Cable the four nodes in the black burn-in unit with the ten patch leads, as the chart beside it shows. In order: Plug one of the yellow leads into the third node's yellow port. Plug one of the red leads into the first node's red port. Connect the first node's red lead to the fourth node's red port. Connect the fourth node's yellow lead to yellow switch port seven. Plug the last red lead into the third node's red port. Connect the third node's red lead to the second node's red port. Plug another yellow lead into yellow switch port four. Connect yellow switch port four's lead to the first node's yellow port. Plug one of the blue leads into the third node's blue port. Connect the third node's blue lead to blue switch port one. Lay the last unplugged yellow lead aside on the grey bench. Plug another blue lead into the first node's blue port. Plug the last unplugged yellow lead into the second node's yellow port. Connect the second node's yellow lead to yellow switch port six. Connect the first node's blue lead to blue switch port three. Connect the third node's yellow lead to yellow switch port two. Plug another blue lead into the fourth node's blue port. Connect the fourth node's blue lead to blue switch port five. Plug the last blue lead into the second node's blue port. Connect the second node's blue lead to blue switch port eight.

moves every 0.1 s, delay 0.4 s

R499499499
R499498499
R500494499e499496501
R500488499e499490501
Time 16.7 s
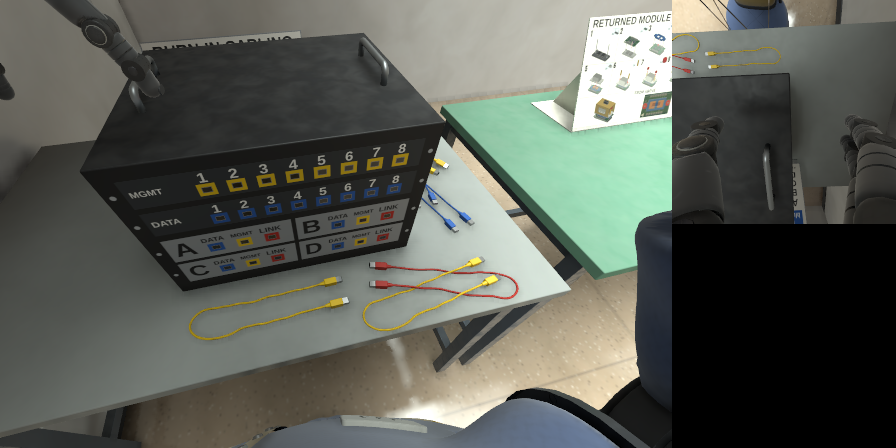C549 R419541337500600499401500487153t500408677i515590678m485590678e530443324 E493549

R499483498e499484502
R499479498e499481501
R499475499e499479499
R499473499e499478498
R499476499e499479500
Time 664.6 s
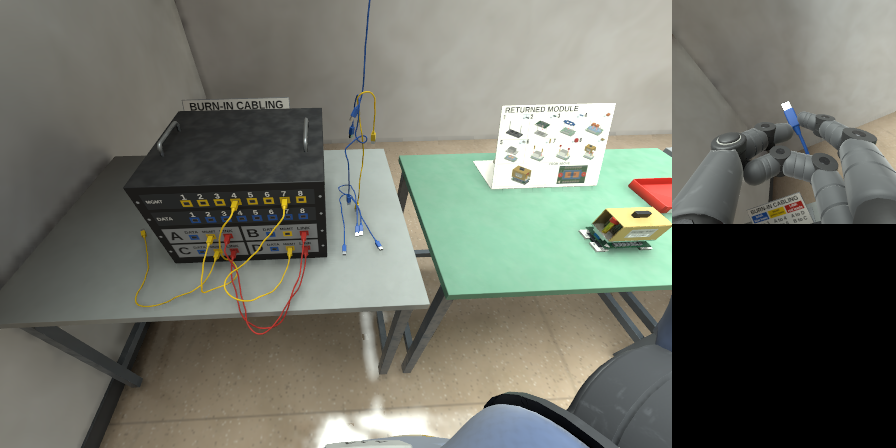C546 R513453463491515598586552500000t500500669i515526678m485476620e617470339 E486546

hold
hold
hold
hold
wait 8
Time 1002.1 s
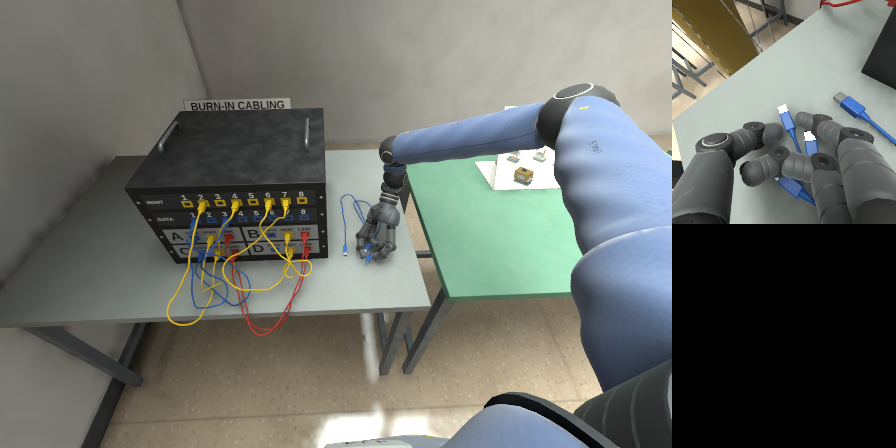C546 R529691392472571435426527561000t500491668i515521678m485475619e609564374 E486546

Rt500517489i500481493
Rt500515490
hold
hold
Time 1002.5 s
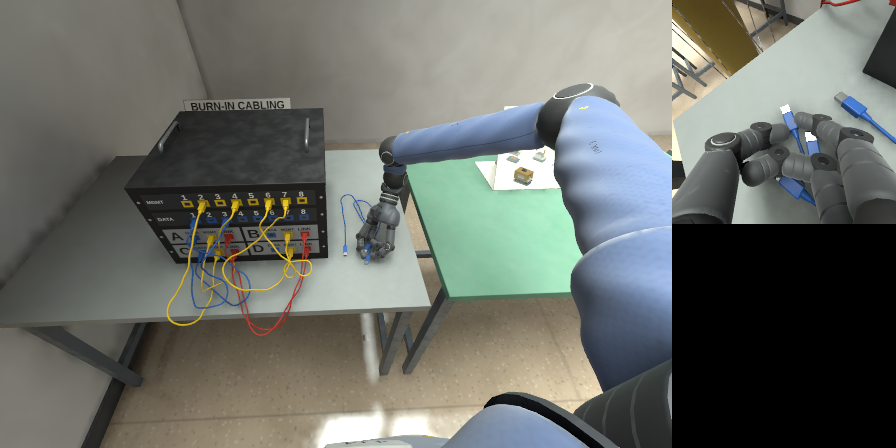C546 R529691392472571435426527561000t500497667i515523677m485475619e609564374 E486546

R497490500
R495479502
R492467504503497500500
R491460505506493500500
R490459508510488501500e489465504
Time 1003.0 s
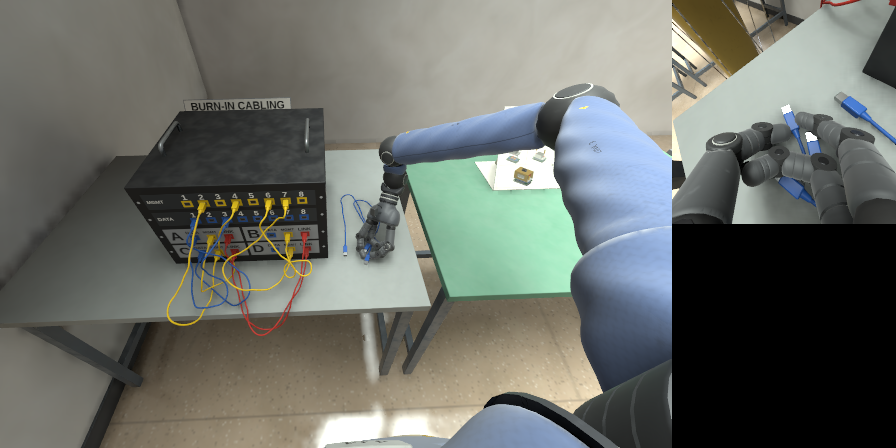C546 R529691392473571435426527561000t500497667i515523678m485475619e609564374 E486546

R490462511513484502500
R491466512514481503500
R492469512514481504500
R493470511514480505500
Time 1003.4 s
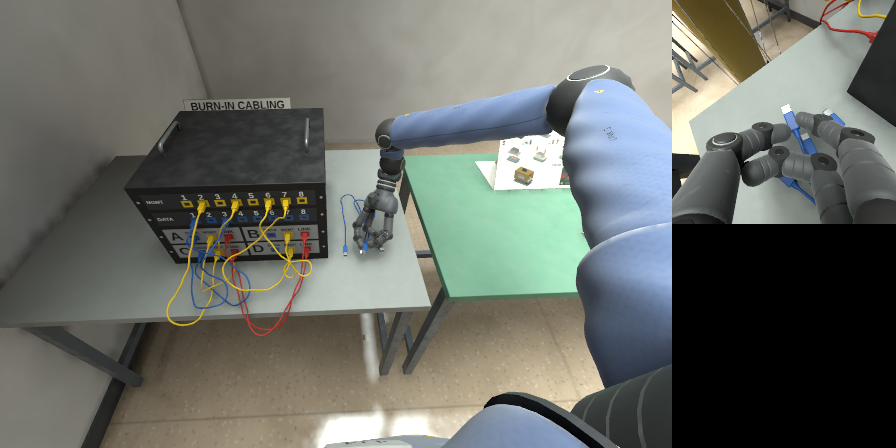C546 R526677394476575438422523558000t500497668i515523678m485475619e610557374 E486546

R495471510514480505500
R496472509514480505500e499471496
R497473509513480505500e500472495
R497474508512480505500e502475494
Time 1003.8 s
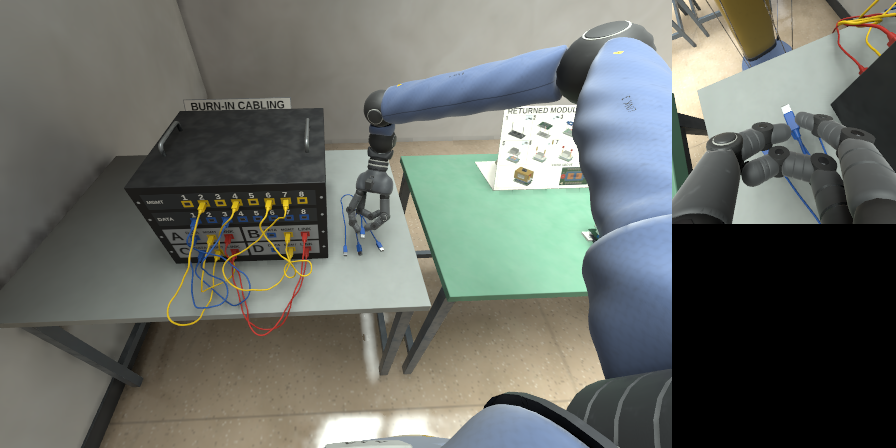C546 R523664400487586450408508538000t500497668i515523678m485475619e607542375 E486546

R498475507512480505500e505478493
R500475507512479506500
R500475506511479506500
R500476506510479506500
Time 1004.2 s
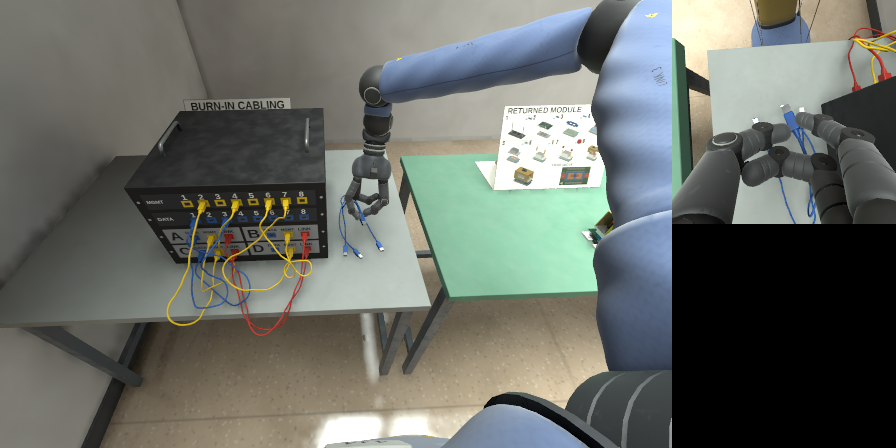C546 R522653405492593464401495510000t500497668i515523678m485475619e607529373 E486546

R500476507510479506500
R500475507510479506500e512484489
R500475506509479505500e510483489
R499474506509478504500
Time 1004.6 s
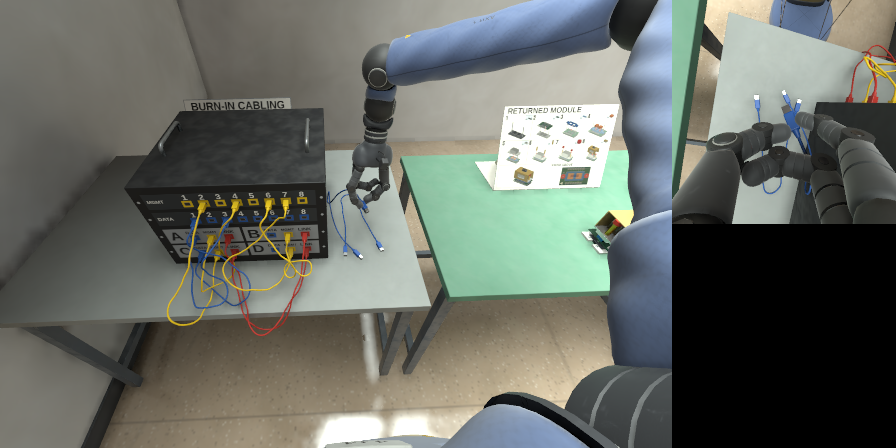C546 R522644408493597477402488482000t500497668i515523678m485475619e611519369 E486546

R499475506509478503500
R500474506509478503500
R500475505510478502500
R499474505511478501500e506485490
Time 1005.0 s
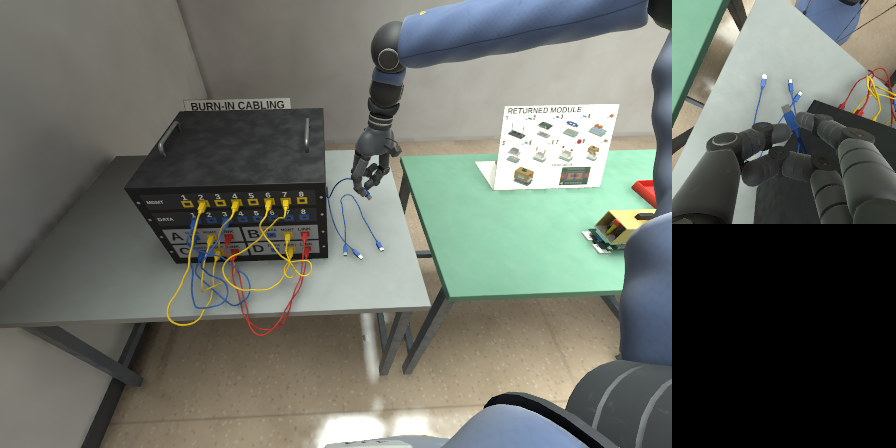C546 R522634412490599488415485450000t500497668i515523678m485475619e616512364 E486546

R498474505511479500500e507484489
R498473504511479500500e508487489
R499473503512479500500e513496490
R500471503513479499500e517502490
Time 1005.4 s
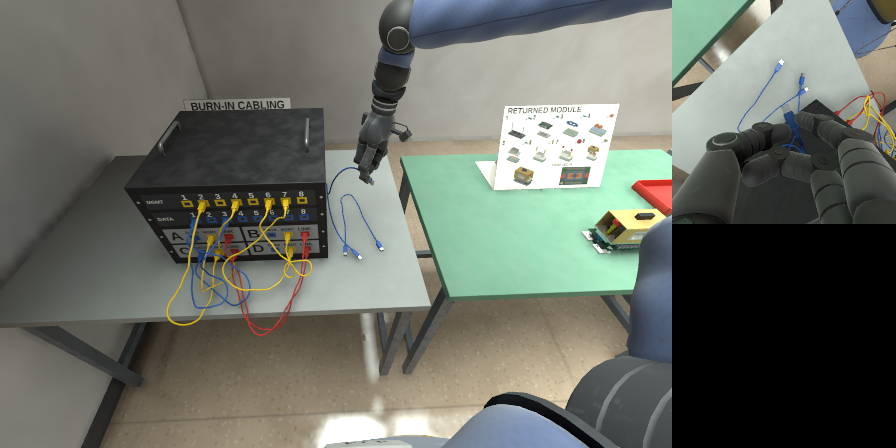C546 R522623416488599499440492421000t500497668i515523678m485475619e620506359 E486546

R500470503513480498500e515500490
R499470501514481497500e512493488
R498468500516482496500
R498468498517483495500
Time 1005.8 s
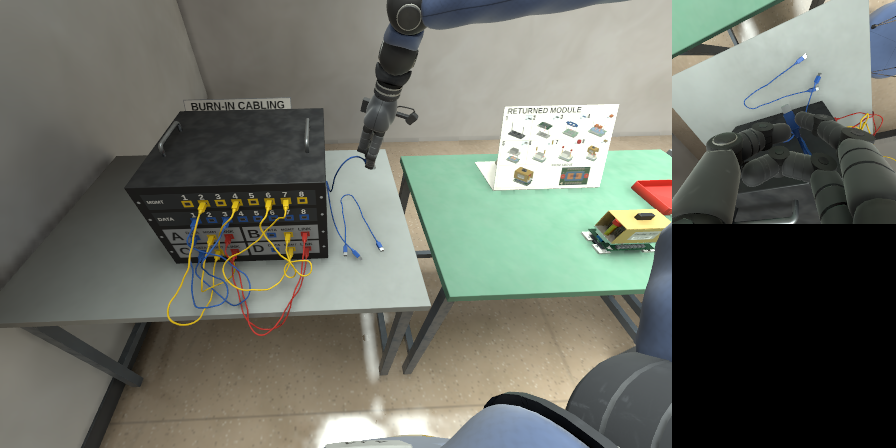C546 R522612419486598512468507406000t500497668i515523678m485475619e624500355 E486546

R499467498518484495500
R499468497519486496500
R500470497519487497500e520497481
R500474497516490498500
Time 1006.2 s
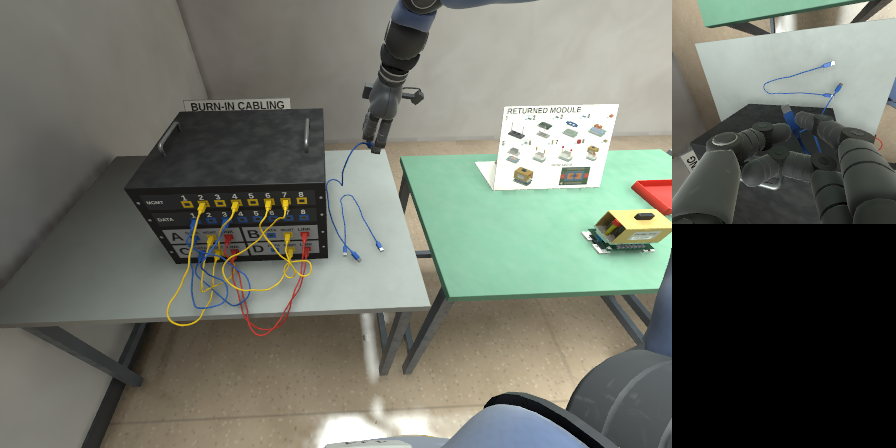C546 R521600420484594529496529404000t500497668i515523678m485475619e629497349 E486546

R499480497512492499500
R499489498
R499496499502499500500
hold
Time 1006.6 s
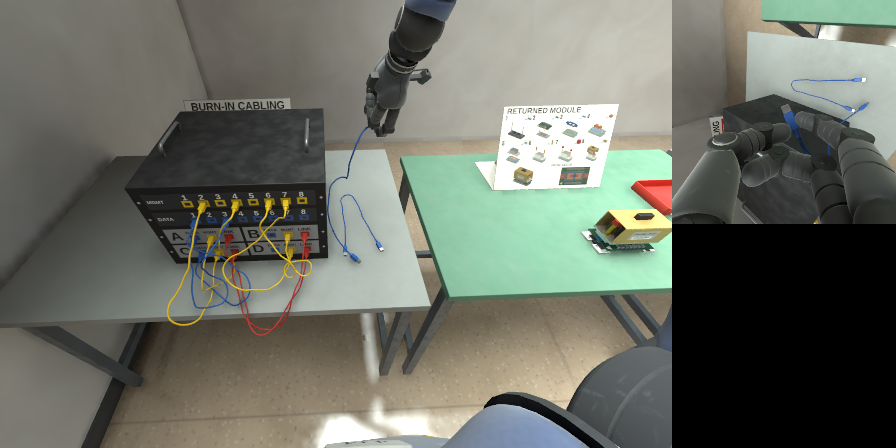C546 R522587420481585550517553417000t500497668i515523678m485475619e636493342 E486546

hold
R499498498
hold
hold
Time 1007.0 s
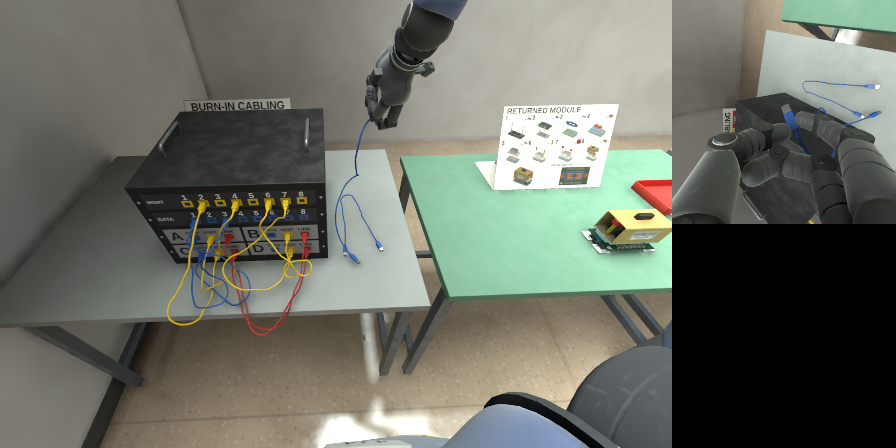C546 R521583420479581555522559422000t500497668i515523678m485475619e639493339 E486546

hold
hold
hold
hold
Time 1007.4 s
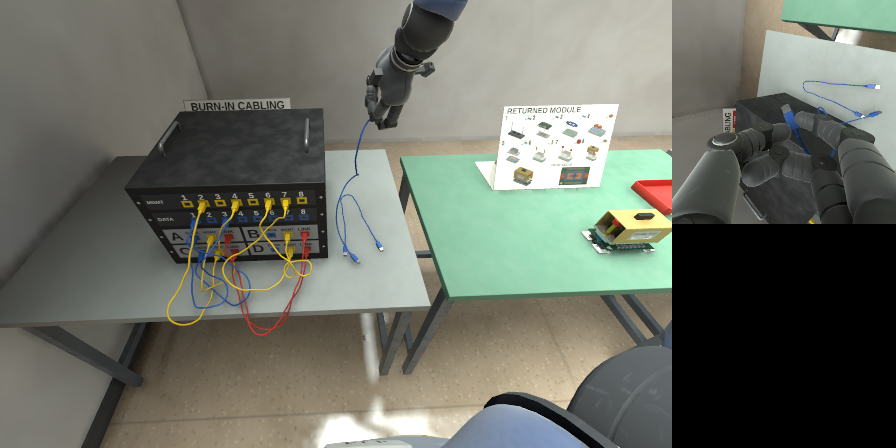C546 R521583420479580555522559422000t500497668i515523678m485475619e639493339 E486546

hold
hold
hold
hold
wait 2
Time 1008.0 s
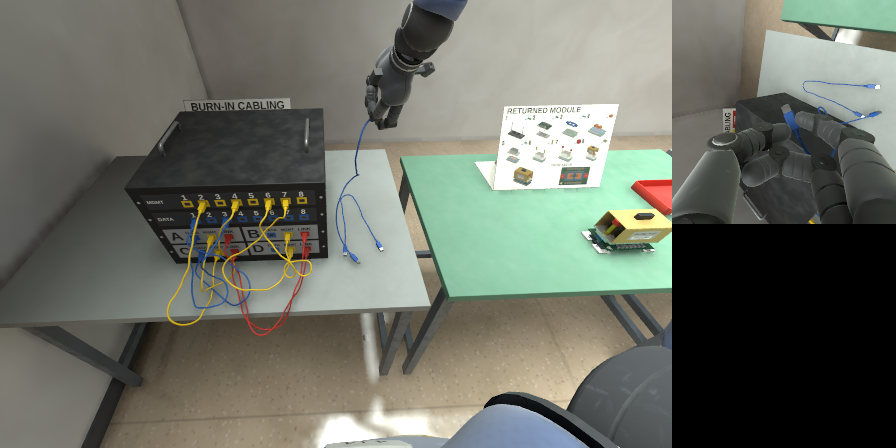C546 R521583420479581555522559422000t500497668i515523678m485475619e639493339 E486546

R499494496502498497500
R499489493503497494500
R499483490503498495500
R499480489
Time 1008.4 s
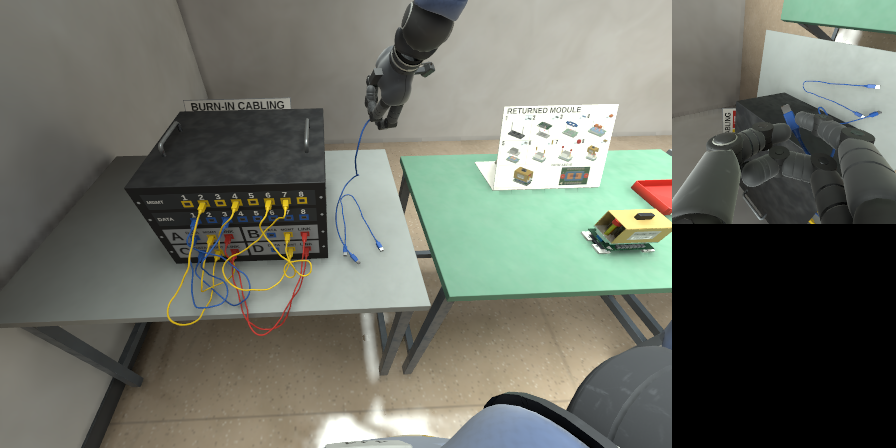C546 R521583420479581555522559422000t500497668i515523678m485475619e639493339 E486546

R500478489e504493491
R500478489500500499500e503490490
R499476487503498494500
R498474485507495489500
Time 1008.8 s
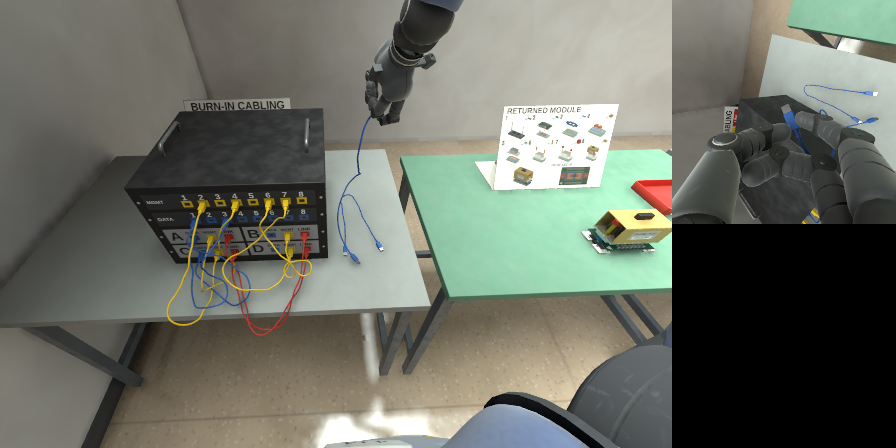C546 R521578418482580558527561425000t500497668i515523678m485475619e638490338 E486546

R497469483509494487500
R498465481509495487500e488473488
R499461480509496488500e488471484
R500460479509496489500e488472482
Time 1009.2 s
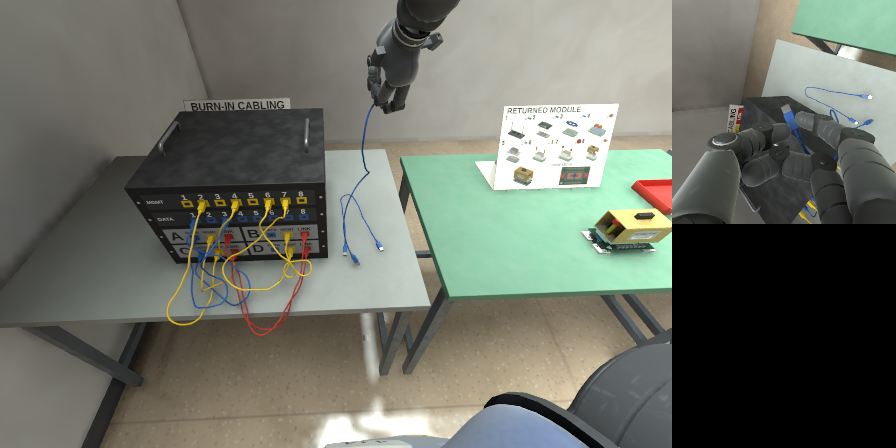C546 R522569413484579560532561428000t500497668i515523678m485475619e637484334 E486546

R500463480510496489500
R499467482510497489500
R498473485509498490500e485472481
R498477488508498491500e484468475
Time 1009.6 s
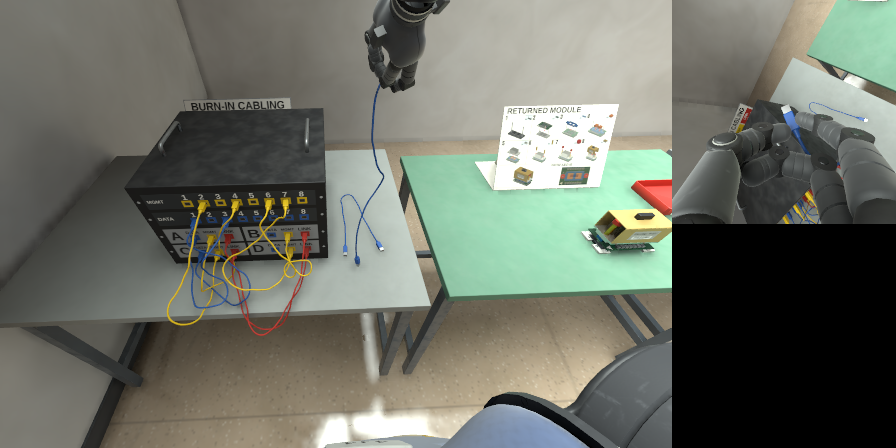C546 R522554406493572569548563440000t500498668i515523678m485475619e632472329 E486546

R498478488507498492500e489476478
R499479488506499494500e495485485
R500481490
R500482492501500499500
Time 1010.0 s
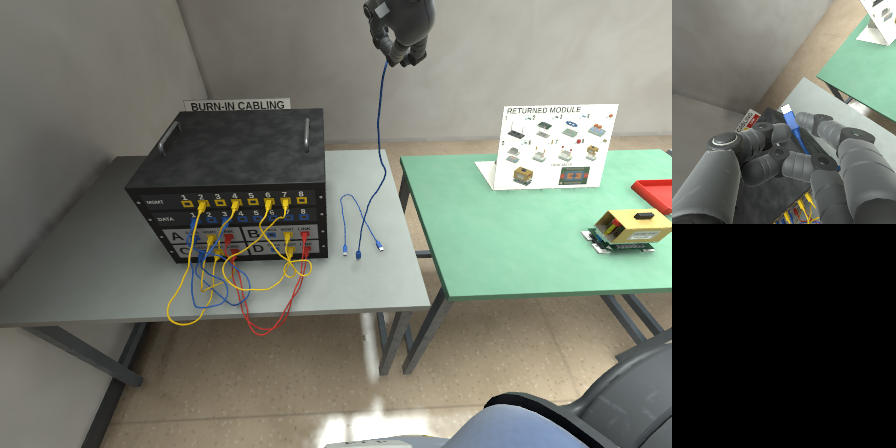C546 R522541400499562578560563451000t500498667i515523678m485475619e626460321 E486546

R500487493
R499491494
R498494496
hold
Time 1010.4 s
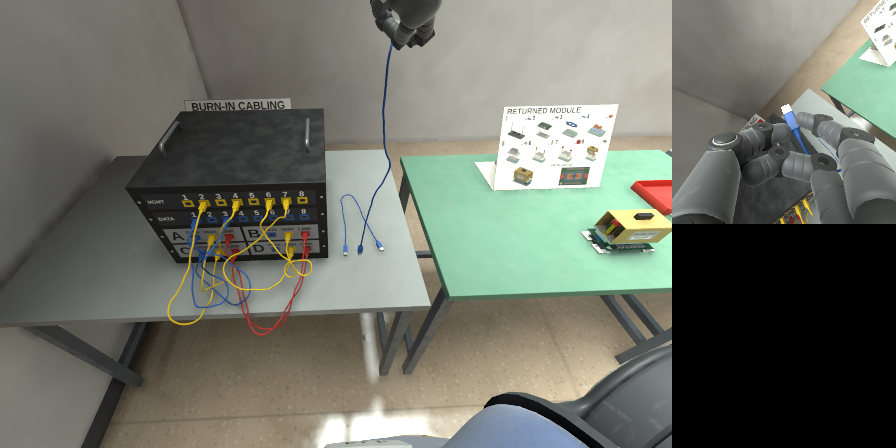C546 R523533397501557582565562456000t500498667i515523678m485475619e622451313 E486546

hold
hold
hold
hold
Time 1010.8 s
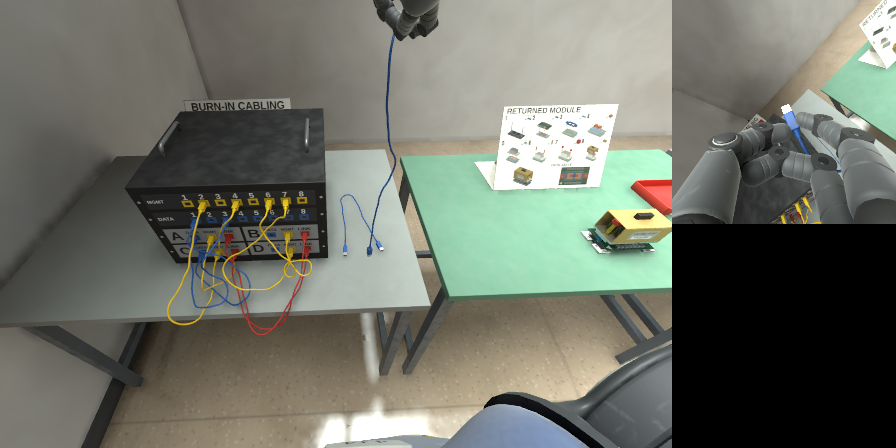C546 R523530395501557582566562456000t500498667i515523678m485475619e622450311 E486546

hold
B497501500
B488505499
B477510499
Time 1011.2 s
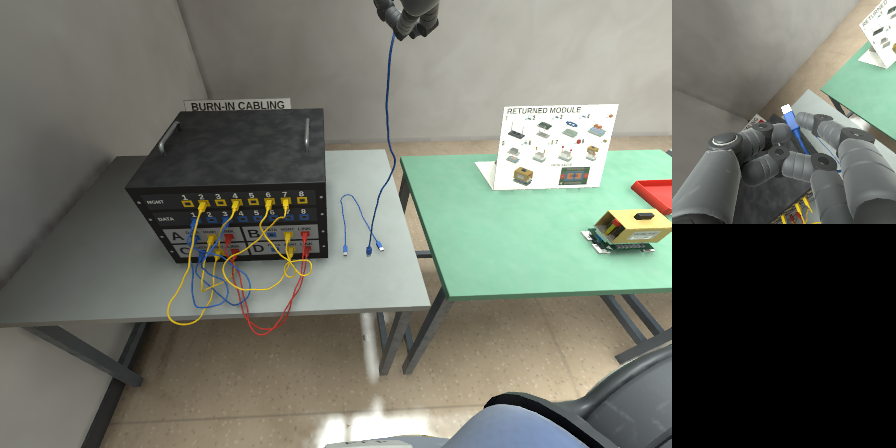C546 R523530395502557582566562456000t500498667i515523678m485475619e622450311 E486546

B466514499
B457518498
B449522497
B443524497
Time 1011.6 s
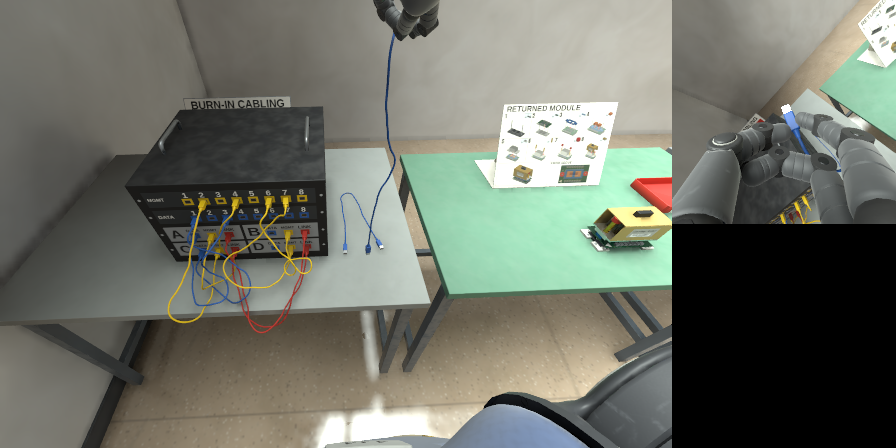C547 R523530395502557582565561456000t500498667i515523678m485475619e622450310 E486546

B440526497
B441526497
B441525497
B447522497
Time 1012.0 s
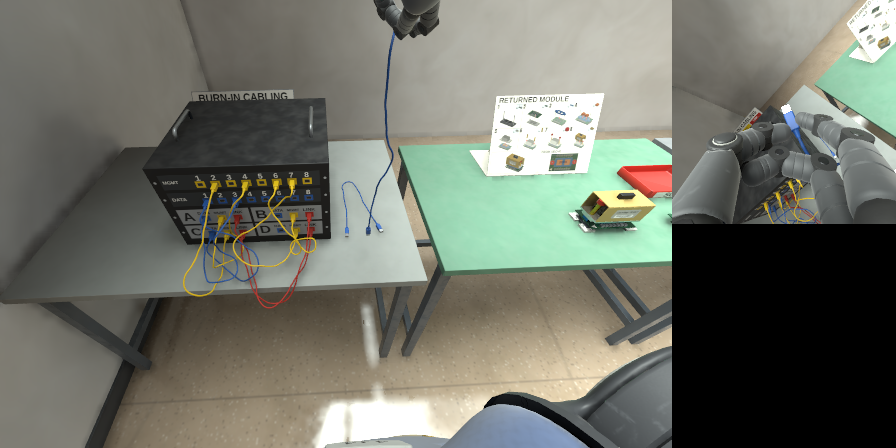C546 R523529394502557582566562456000t500498667i515523678m485475619e622450313 E486546

B454520497
B461517498
B472512499
B485506499
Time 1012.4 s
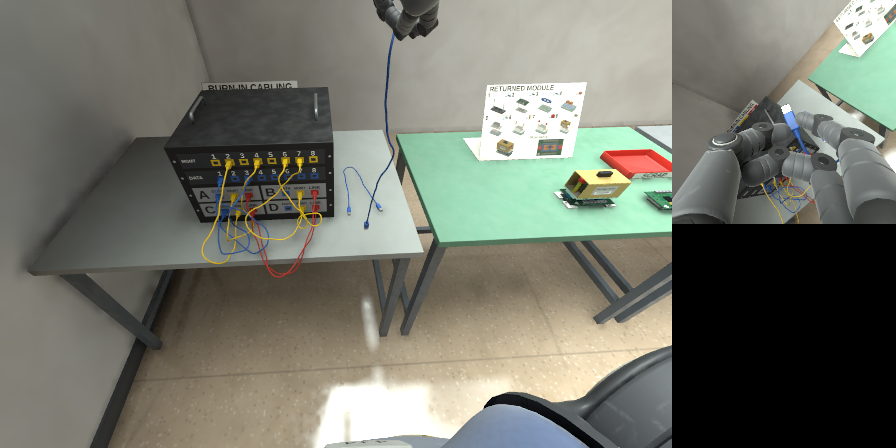C546 R523530395502557582566562456000t500498667i515523678m485475619e623450315 E486546

B495504500
B501509501
B503519503
B505530505
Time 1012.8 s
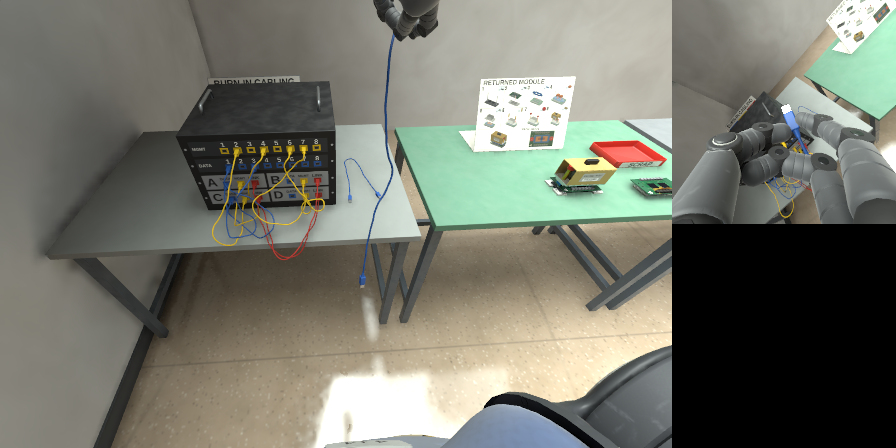C546 R523530396502557582566562456000t500498667i515523678m485475619e623451313 E486546

B506541506
B507550507
B508556508
B509561509
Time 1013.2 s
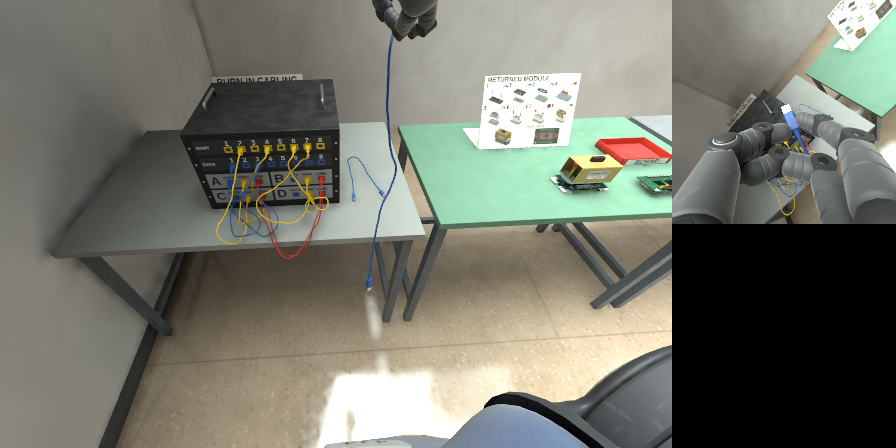C546 R522531396501557582565562456000t500498667i515523678m485475619e621450310 E486546

B509566510
B509567510
B509568510
B508565510
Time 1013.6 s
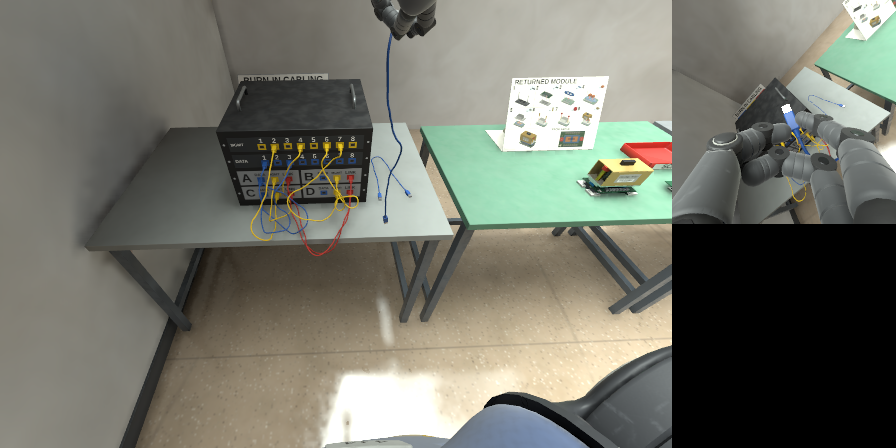C546 R522530395502557582566562456000t500498667i515524678m485475619e625449311 E486546

B508560509
B507554508
B506547507
B505537506
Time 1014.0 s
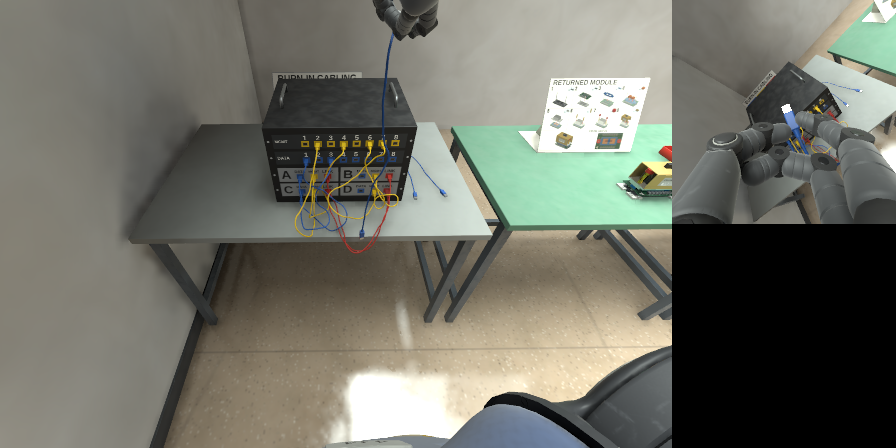C546 R523530395502557582566562456000t500498667i515524678m485475619e626450311 E486546

B504527504
B502516502
hold
hold
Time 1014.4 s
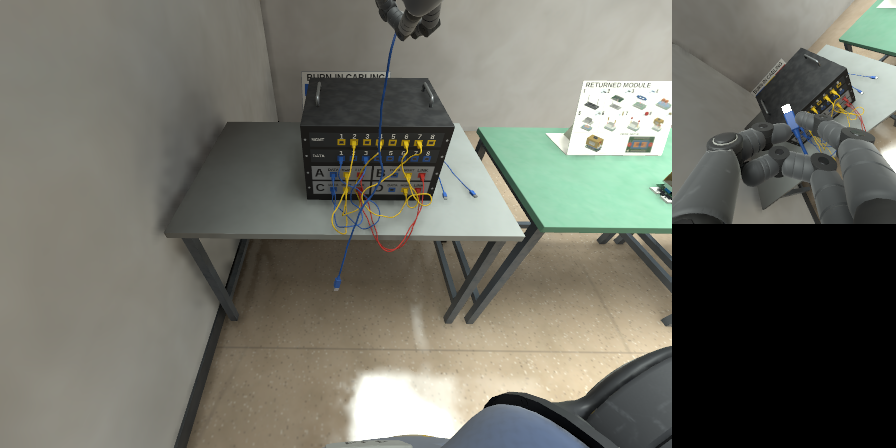C546 R524530395502557582566562456000t500498667i515524678m485475619e627451311 E486546

hold
hold
hold
hold
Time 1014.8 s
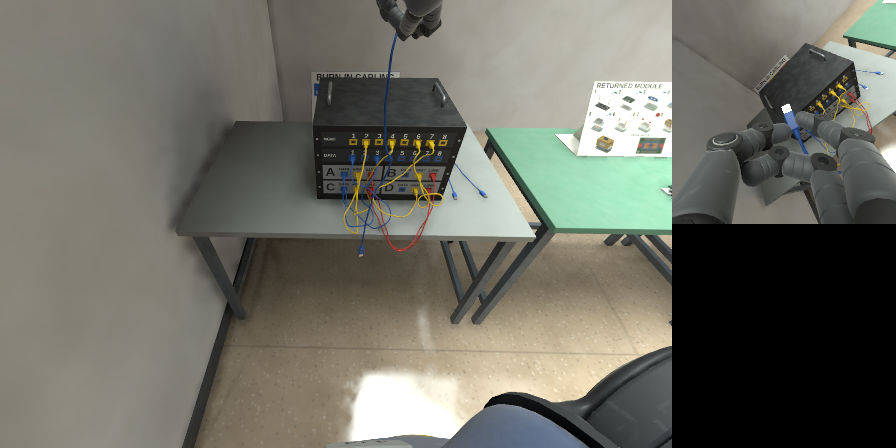C546 R524530395502557582565562456000t500498667i515524678m485475619e625451311 E486546

hold
hold
R500499498
hold
